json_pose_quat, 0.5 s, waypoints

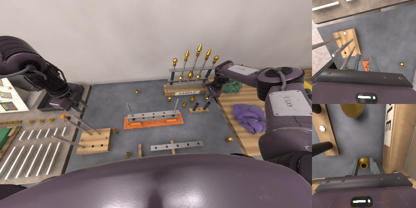R 566 -464 867, 0 1 -100, 100 0 0, 33. L 427 323 1082, 0 0 -100, 96 -29 1, 27. Base. Camera 127 -8 1518, 55 -6 -83, -11 -99 0
{"right": {"position": [0.566, -0.464, 0.867], "rotation": [0.001, -0.708, -0.707, -0.003], "gripper": 0.033}, "left": {"position": [0.427, 0.323, 1.082], "rotation": [0.003, 0.804, 0.595, 0.001], "gripper": 0.027}, "base": [0.000, 0.000, 0.000]}

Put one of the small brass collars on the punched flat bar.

{"right": {"position": [0.566, -0.433, 0.939], "rotation": [0.002, -0.708, -0.707, -0.003], "gripper": 0.000}, "left": {"rotation": [0.003, 0.804, 0.595, 0.000]}}
